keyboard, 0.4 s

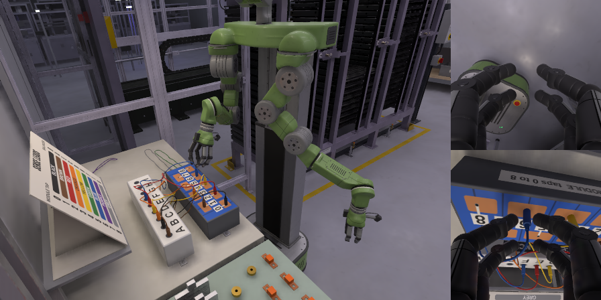R -157 616 997, -30 91 -30, 70 0 -71, 16, tips 19 -16 147, 18 16 147, -18 17 147, -18 -17 147. L 493 917 821, 0 100 -1, -35 0 -94, 24, tips 18 20 146, 18 -20 147, -18 -20 147, -18 20 147. Base. Camera 1586, -3 49 87, 100 6 0

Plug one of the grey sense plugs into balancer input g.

R> a42 r48 s28 L> x1
